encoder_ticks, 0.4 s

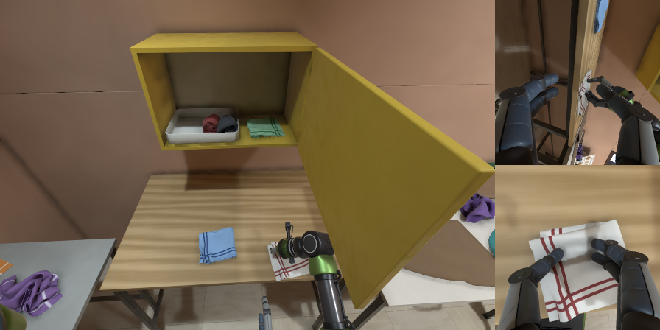R joints -10 4 105 35 -85 83, 567 -83 802, 47 -1 -88, 18 -98 11, 40, tips 0 -30 146, 12 28 147, -12 28 147. L joints -82 -12 88 69 97 103, 352 -14 802, 94 16 -31, 30 6 95, 56, tips 0 37 146, 12 -36 147, -12 -36 147. Torso joints 558. Base. Head 7 39. Camera 116 11 1576, 77 10 -63, 13 -99 0
1931,2096,3244,2442,1079,2993,40,0,-30,146,12,28,147,-12,28,147,1120,1907,3047,2832,3151,3222,56,0,37,146,12,-36,147,-12,-36,147,558,0,0,2048,2132,2491

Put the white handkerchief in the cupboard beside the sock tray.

1883,2133,3214,2431,1041,3086,44,0,-33,147,12,28,147,-12,28,147,1120,1907,3047,2832,3150,3222,56,0,38,146,12,-36,147,-12,-36,147,558,0,0,2048,2132,2491
